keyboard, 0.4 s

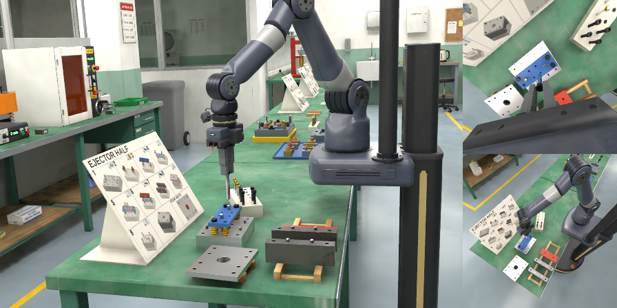R -27 335 1378, 0 100 1, 56 -1 83, 15. Base. Camera 531, -1 21 98, 100 5 0

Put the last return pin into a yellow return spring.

> a10 f18 s68 e2 x15
